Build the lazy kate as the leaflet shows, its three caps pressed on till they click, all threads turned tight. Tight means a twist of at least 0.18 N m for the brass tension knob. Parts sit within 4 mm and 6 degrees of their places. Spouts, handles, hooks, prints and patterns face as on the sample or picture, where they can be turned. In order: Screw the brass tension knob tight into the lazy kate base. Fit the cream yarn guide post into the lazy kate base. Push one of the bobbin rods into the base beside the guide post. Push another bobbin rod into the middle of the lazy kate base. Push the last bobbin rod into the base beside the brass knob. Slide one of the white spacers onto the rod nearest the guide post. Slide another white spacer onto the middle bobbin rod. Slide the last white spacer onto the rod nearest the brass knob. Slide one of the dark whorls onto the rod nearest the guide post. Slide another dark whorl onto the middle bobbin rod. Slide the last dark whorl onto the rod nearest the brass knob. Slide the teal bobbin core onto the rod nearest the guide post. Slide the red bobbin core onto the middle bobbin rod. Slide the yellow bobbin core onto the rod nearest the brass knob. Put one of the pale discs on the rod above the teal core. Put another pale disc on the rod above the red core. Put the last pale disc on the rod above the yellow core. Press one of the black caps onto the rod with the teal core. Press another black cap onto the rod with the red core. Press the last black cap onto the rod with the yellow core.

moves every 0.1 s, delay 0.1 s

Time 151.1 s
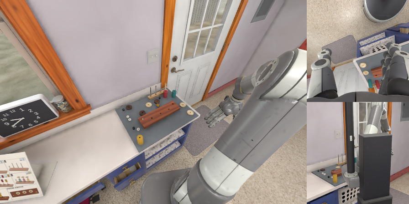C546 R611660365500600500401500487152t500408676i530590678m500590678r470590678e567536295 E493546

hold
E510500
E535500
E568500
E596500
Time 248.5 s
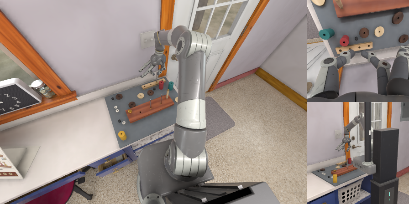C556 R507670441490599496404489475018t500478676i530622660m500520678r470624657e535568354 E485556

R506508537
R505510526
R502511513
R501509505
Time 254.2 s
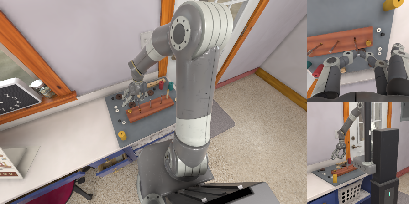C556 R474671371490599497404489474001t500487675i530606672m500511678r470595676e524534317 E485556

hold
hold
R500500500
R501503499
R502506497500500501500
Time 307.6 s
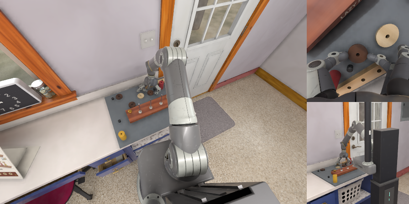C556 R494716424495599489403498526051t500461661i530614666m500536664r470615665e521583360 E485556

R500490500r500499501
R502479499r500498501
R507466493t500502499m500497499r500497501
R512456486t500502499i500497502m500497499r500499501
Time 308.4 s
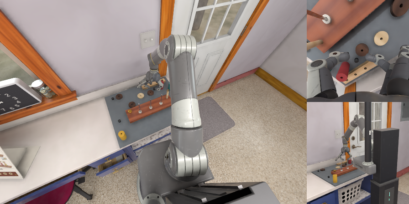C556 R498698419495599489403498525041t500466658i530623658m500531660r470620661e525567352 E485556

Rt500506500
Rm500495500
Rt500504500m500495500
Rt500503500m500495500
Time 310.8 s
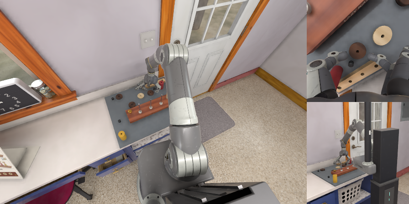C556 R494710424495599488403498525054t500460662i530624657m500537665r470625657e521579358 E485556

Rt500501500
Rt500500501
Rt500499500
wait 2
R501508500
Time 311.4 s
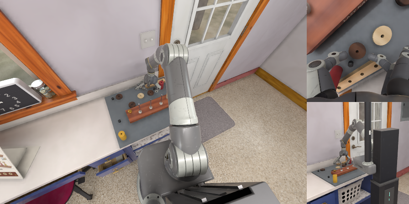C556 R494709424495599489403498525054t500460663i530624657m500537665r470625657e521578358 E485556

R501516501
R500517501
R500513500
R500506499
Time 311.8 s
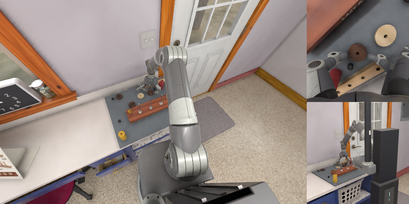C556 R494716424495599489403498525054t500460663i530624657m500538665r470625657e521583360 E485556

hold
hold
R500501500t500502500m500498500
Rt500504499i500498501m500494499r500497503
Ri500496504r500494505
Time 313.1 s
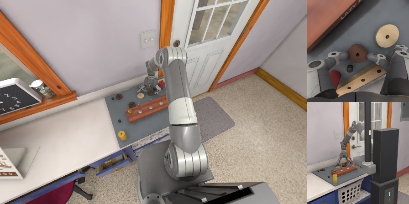C556 R494716424495599489403498525052t500461662i530612668m500537665r470611667e521583360 E485556

Rm500495498r500498501
hold
hold
hold
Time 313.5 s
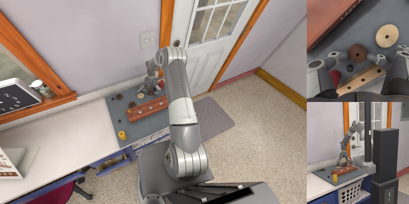C556 R494716424495599489403498525051t500461662i530614666m500535664r470610668e521583360 E485556

hold
R500500500t500504498
hold
hold
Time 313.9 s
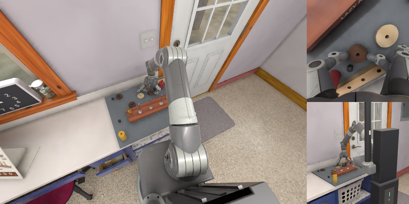C556 R494716424495599489403498525050t500462661i530614666m500535663r470609668e521583360 E485556

R500500500
hold
Rm500496499
R500500500t500504499i500501499m500495498r500498502
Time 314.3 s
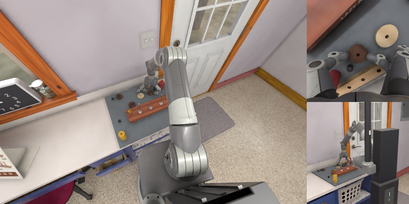C556 R494716424495599489403498525050t500462661i530614666m500535664r470609668e521583360 E485556

Ri500499500m500494498r500495503
Rt500505498i500498501m500492497r500493504
Ri500499501m500491497
Rt500506498i500501500r500493504
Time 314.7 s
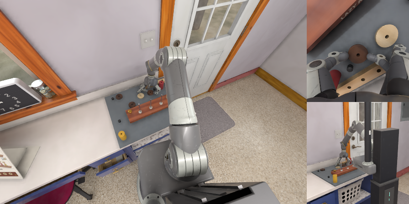C556 R494716424495599489403498525050t500462661i530608670m500535664r470604671e521583360 E485556

R501498500i500501499r500492504
R501490500
R501479499t500505499i500497502r500493503
R502464498i500495503r500494503
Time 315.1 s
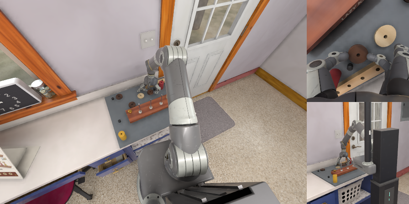C556 R494709423495599489403498525049t500463660i530608670m500535664r470597675e521579359 E485556

R505454495
R512454487
R520458478i500497501m500490496
R523461473
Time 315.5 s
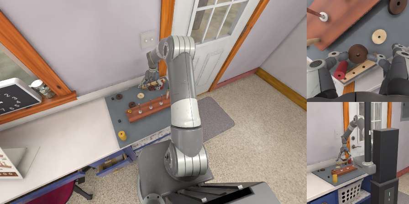C556 R499692418495599490403498525049t500462661i530603673m500535664r470595676e526563350 E485556

R525462472i500497501
R525465471i500495502
R526468471
R525475473i500495502
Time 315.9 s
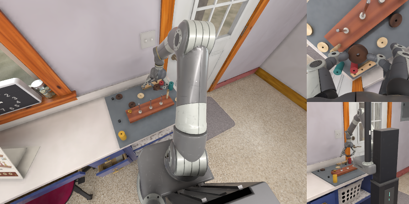C556 R510676405495599490403497525049t500462661i530598675m500535663r470595676e532547336 E485556

R521483476
R514495483
R508503490
R504504496
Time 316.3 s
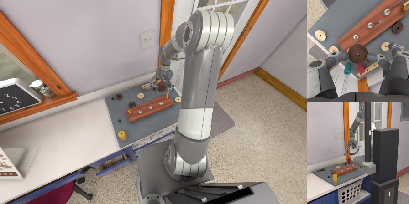C556 R517673397495599489403497525049t500462661i530595676m500535663r470595676e535542329 E485556

hold
hold
hold
hold
R500502495500500502500
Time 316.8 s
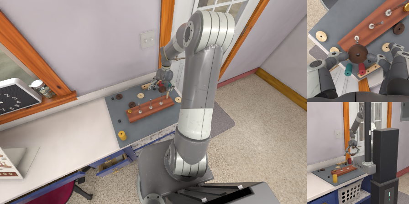C556 R518673397495599489403498525049t500462661i530595676m500535663r470595676e535542330 E485556

R499504490500500503500
R499505486500500504500
R498506486500500504500
R500505488500500503500
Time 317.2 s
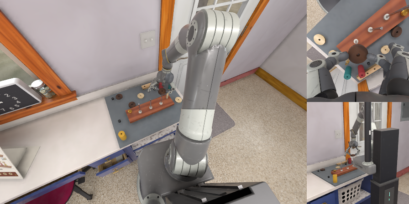C556 R517676391489599489404492526049t500462661i530595676m500535663r470595676e537541328 E485556

R500503491500500502500
R500503496
R499504499500500501500
R500505500
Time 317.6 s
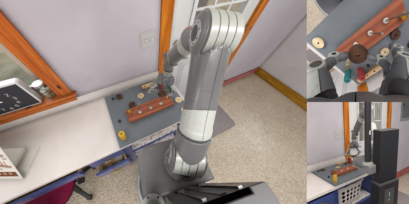C556 R517677390487599489404490526049t500462661i530595676m500535663r470595676e538540327 E485556

R500504500
R500504500
R500504500
hold
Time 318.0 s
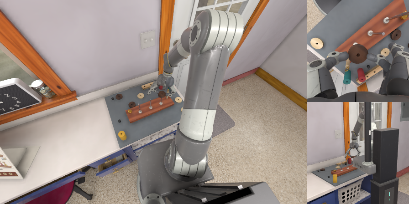C556 R517679390487599489404490526049t500462661i530595676m500535663r470595676e539541328 E485556

hold
hold
R500505500
R500513500
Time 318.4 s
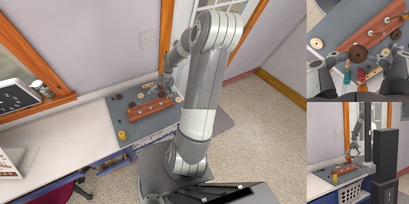C556 R517680390487599489404490525049t500462661i530595676m500535663r470595676e539542329 E485556

R500522500
R500528501
R500532500
R500533500
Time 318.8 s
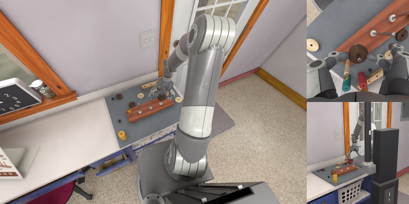C556 R517692390487598489404490525049t500462661i530595676m500535663r470595676e539548336 E485556

R500531500
R500528500
R500522500
R500514499t500504499m500492497
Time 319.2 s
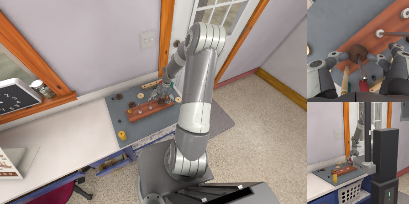C556 R517704390487598488404490526049t500462661i530595676m500535663r470595676e540555343 E485556

R500506499t500501500m500497499
Rt500499501m500501501
R500500500t500498503m500502504
hold
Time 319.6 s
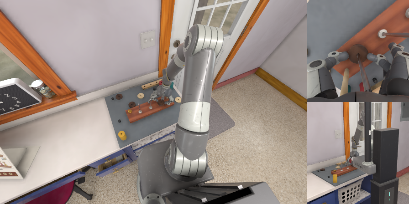C556 R517706390487599489404490525052t500461662i530595676m500536664r470595676e540556344 E485556

hold
hold
hold
R500491500t500499502m500502503
R500479500m500503504
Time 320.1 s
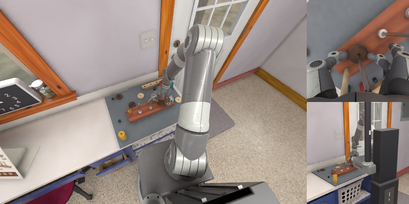C556 R517705390487599489404490526054t500460664i530595676m500538667r470595676e540555343 E485556

R500465500t500498503i500507497m500502502r500507497
R500455500t500498501i500518490r500517491
R500450500i500520488m500500499r500517491
R500449500i500518488r500516490
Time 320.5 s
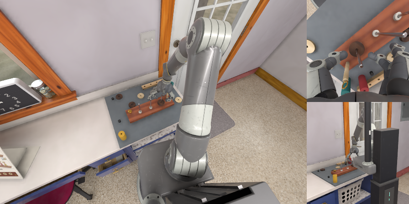C556 R517689390487599490404490526059t500458667i530606671m500540670r470605672e539544332 E485556

R500449500i500513490r500514490
R497453500499499500500t500502497i500510492m500497495r500513489
R482474501500495499500t500503498m500499500r500509492
R466499502501490498500t500504499i500501500m500495500r500502498
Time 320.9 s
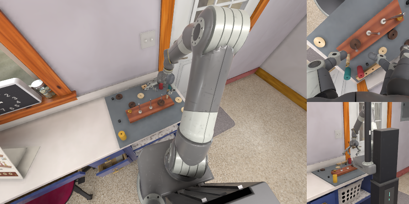C556 R515668390487599490403490524056t500458666i530622659m500538667r470621660e537537322 E485556

R456516502502487498500t500502497i500502499m500501500r500504497
R454523501502487498500t500501501i500499501m500496498r500503497
R456527500503488498500t500502501i500496503m500494497r500500499
R457529501503488499500t500498501i500501499m500501497r500503498
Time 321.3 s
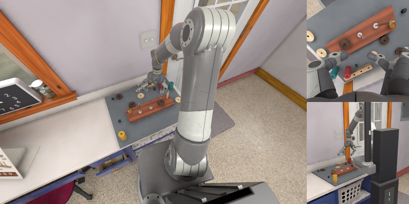C556 R497675390493599490400493505051t500461664i530623659m500536667r470622659e528542330 E485556

R458530500503489499500t500499499m500502500
R459530500503489499500t500502498i500504496m500499499r500500501
R459531500504488500500t500499498i500505496m500502499r500502499
R459531501504488500500i500504496
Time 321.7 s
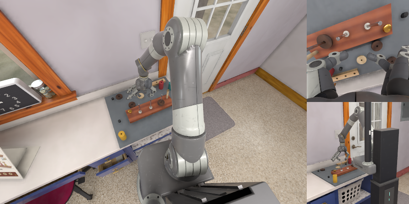C556 R476691390496600494401495485049t500462663i530620661m500535665r470624658e518551338 E485556

R461531501503489500500i500505496
R462530500503490500500t500499499i500505496
R469528500503491500500
R476524500503493500500i500501499
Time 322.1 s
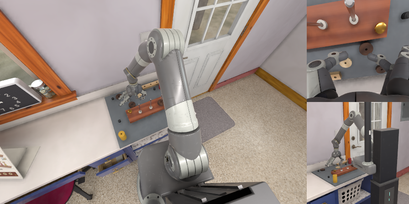C556 R461703390498600497404497471053t500461662i530624658m500537664r470624658e506561344 E485556

R484518500502496501500i500501499
R491511501502497501500
R497505500
R499501500
